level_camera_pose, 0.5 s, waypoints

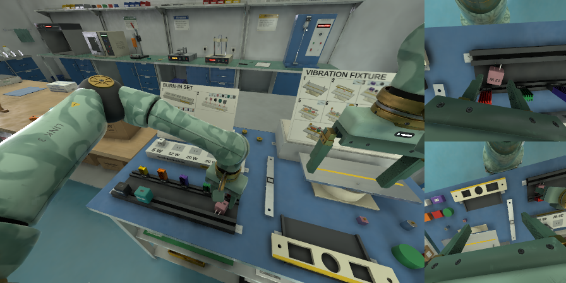R 257 216 172, 0 100 0, -96 0 28, 110. L 34 434 236, -6 100 -8, -85 -1 53, 52. Base. Camera 454, 0 63 78, 100 0 0
R564554293500600500404500528110 L508609309494600492415499553052 B500500500

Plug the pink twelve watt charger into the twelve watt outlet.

L508617308494600492415499553052
